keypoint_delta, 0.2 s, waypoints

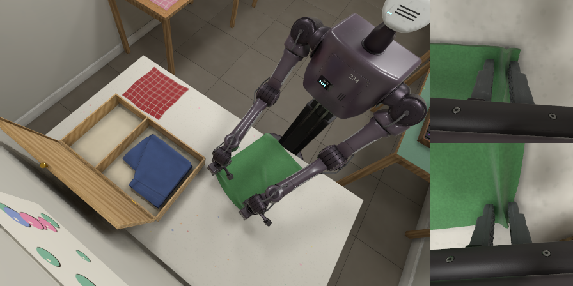R 117 1193 395, 0 100 0, -81 0 -58, 16. L 263 1193 188, 0 100 0, -81 0 -58, 17. Base. Camera 1208, 8 90 42, 100 -9 0

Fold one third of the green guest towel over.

R501503502497499497505499502 L502504501506500504496499497 B500500500
